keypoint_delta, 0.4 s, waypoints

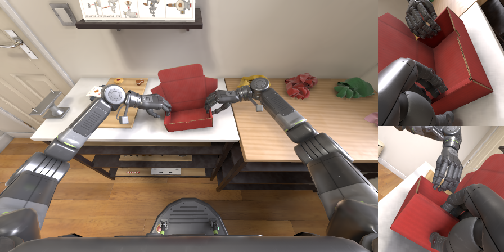R 105 462 428, -52 85 -3, -85 -52 -4, 14, tips 15 35 123, 21 64 124, 4 63 123, -12 64 121, -27 72 109. L -127 469 414, 19 96 22, -95 24 -21, 30, tips 15 -27 124, 21 -71 126, 4 -73 127, -13 -66 121, -28 -69 109. Base. Camera 536, 0 80 60, 100 0 0

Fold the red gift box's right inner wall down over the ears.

R505504500486491503510505504t501505499i500497500m500499499r500498499l500487497 L505502501517496502480506495t500500500i499512497m500517494r500500501l500500500 B500500500
